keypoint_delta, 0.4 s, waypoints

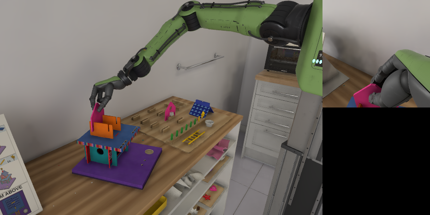R -223 344 784, -23 79 -56, -95 -6 30, 0, tips 15 39 124, 23 53 125, 7 53 125, -10 43 56. Base. Camera 1439, 1 39 92, 100 -3 0

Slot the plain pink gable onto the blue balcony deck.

R501511501t500510497i499495498m499495497r500500500 B500500500
